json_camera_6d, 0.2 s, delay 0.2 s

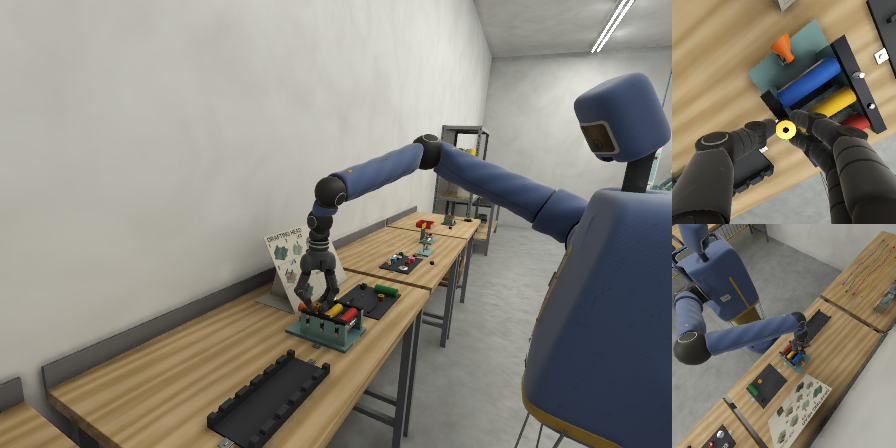R -61 247 1062, -5 97 22, 92 -4 39, 15, tips 0 -20 176, 15 16 177, -15 18 177. Base. Camera 1455, 5 -98 -21
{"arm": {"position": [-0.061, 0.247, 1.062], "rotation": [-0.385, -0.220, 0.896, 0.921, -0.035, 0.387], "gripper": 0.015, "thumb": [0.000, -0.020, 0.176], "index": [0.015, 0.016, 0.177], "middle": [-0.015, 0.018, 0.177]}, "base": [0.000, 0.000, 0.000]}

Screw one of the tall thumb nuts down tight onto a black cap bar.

{"arm": {"position": [-0.059, 0.247, 1.064], "rotation": [0.437, -0.169, 0.883, 0.898, 0.142, -0.417], "gripper": 0.000, "thumb": [0.000, 0.004, 0.166], "index": [0.015, 0.001, 0.171], "middle": [-0.015, -0.001, 0.170]}, "base": [0.000, 0.000, 0.000]}
